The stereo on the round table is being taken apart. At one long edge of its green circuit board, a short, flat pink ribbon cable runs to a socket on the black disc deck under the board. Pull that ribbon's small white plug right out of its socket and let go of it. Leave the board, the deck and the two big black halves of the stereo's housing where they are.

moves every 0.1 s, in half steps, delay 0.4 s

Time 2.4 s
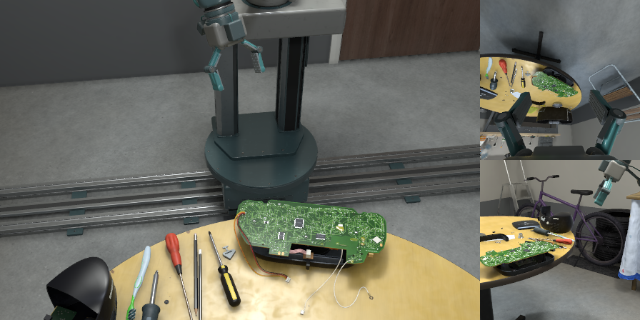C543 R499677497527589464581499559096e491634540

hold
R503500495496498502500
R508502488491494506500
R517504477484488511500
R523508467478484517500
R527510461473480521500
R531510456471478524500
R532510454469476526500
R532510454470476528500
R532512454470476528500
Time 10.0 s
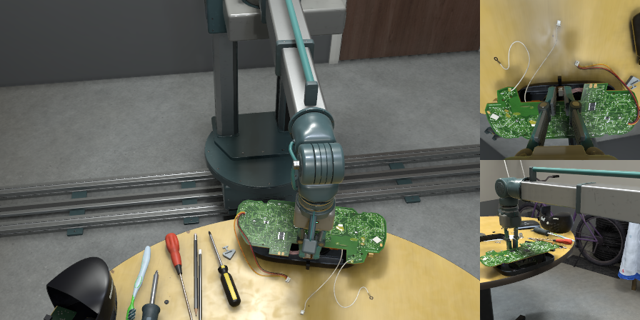C543 R532725422500600500401500517013e531668447

hold
R503506499
hold
hold
hold
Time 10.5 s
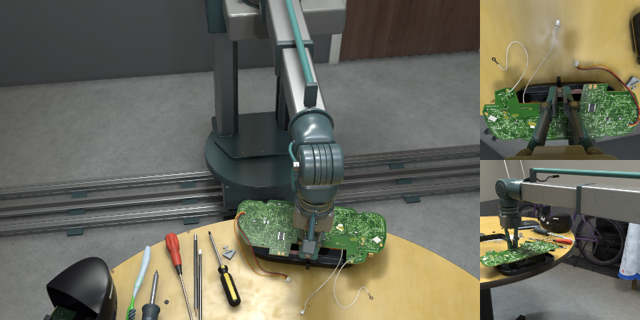C543 R532725422499600500401499517008e531669447

hold
R503504499494500498500
R502502501488500500500
R502500501480500502500
R502500504475500503500
R502498504472500503500
R502498504469500504500
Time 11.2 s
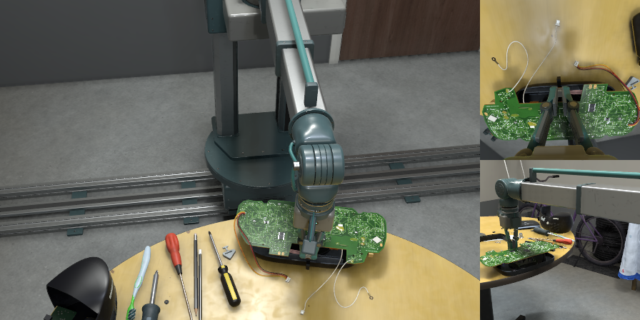C543 R532725422499600500401499517007e531669448

R502498504471500505500
R501498503472500503500
R501498503475500503500
R500498504476500504500
R500498504479500503500
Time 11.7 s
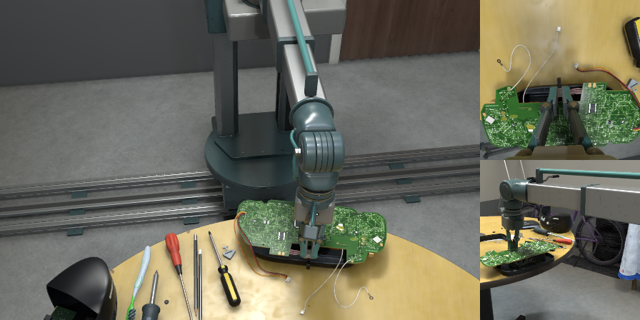C543 R532725423497599484401500516008e532669457

R501498503481500504500
R501496503483500504500
R501494503487500501500
R501492503494500501500
R499488502500500500500
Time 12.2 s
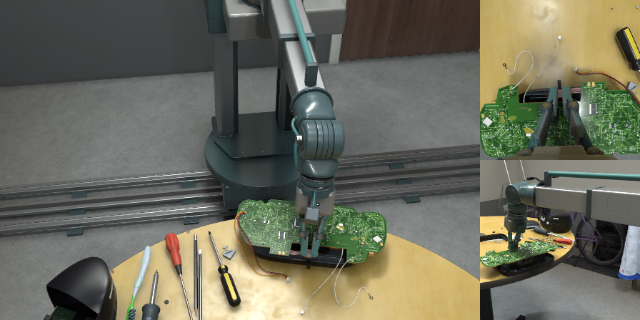C543 R532725423495594466401500516007e534671467

R500488500506500499500
R501488498508500498500
R501492498508500498500
R500494500
hold
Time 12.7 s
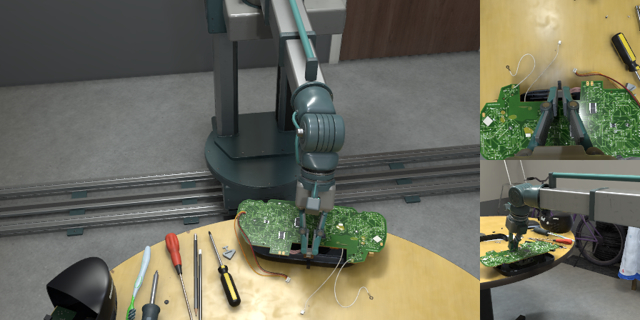C543 R532723424493591459401500516007e534671472

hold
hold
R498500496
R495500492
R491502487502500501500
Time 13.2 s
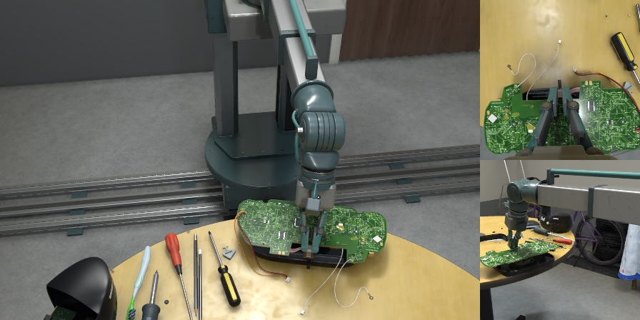C543 R532722424494593463401500516007e534669470

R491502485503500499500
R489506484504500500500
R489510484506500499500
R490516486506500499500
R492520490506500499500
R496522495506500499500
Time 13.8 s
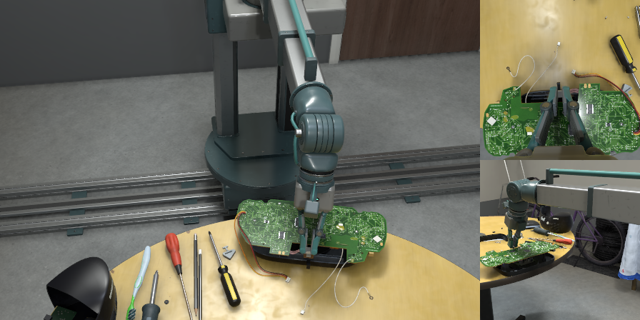C543 R531722422494593464401500516007e533669468

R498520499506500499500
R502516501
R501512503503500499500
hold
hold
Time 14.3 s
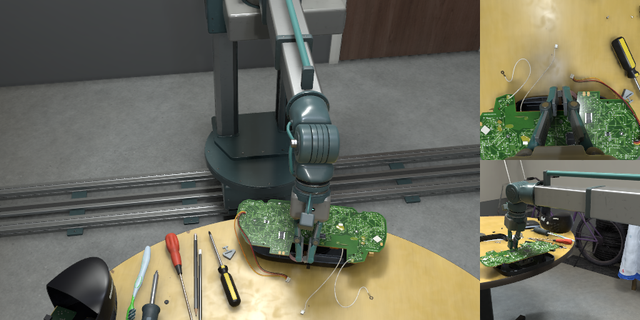C543 R529725420495594467401500516009e531671463

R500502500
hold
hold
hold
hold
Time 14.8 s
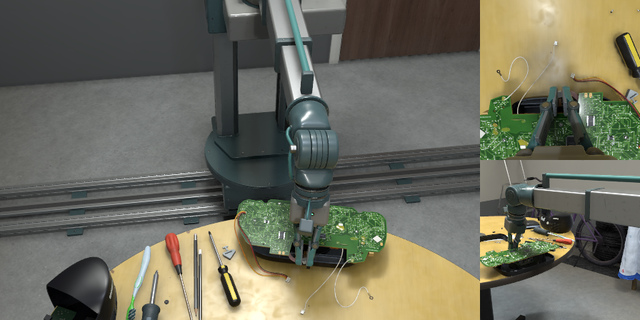C543 R529727420495595469401500516008e531673462

hold
R500496500497500501515
R501488503494500501500
R501476506488500504500
R502464508482500505500
